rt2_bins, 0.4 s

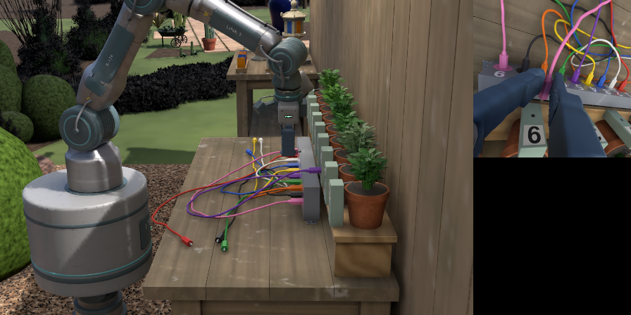R 558 -140 148, 2 22 -98, 6 97 22, 12. Base. Camera 425 -1588 610, 0 95 -31, 100 -1 -3

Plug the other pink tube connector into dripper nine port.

0 151 123 122 128 128 128 254 128 128 128
